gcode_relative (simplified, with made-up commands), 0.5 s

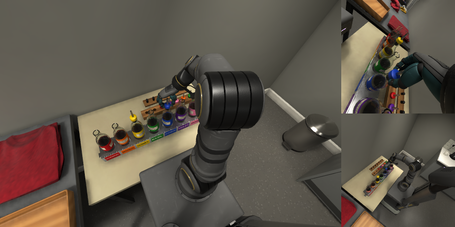R 372 -26 215, 0 0 -100, 34 94 0, 24, tips 13 17 105, 18 55 106, 2 53 105. Base. Camera 4 128 733, 51 -24 -83, -43 -90 0

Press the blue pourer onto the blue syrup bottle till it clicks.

G91 G1 X11.4 Y-1.6 Z14.7 A0.0 B-0.1 C0.5 S51.1
M100 (thumb) -0.2 -11.9 0.1
M100 (index) -0.7 16.4 0.1
M100 (middle) 0.7 20.6 0.1
